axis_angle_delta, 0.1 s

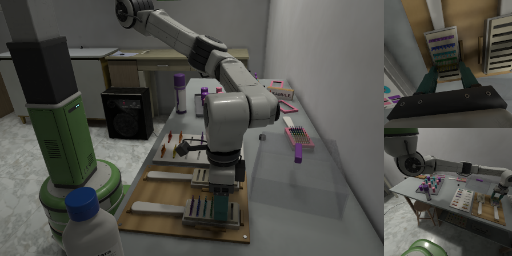R 675 -535 894, 0 0 -100, 0 100 0, 54. Base. Camera 690 -987 1314, -15 88 -45, 99 15 -3

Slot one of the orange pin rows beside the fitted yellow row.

position: 0.0 0.0 0.0; rotation: -0.32 -0.74 0.59 0.1
